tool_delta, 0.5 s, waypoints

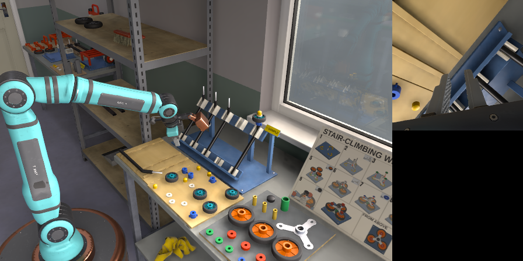R -102 824 1364, 14 94 30, -4 -30 95, 23. Base. Camera 924, -1 49 87, 100 2 0

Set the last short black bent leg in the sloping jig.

R601503508556519548499 B500500500
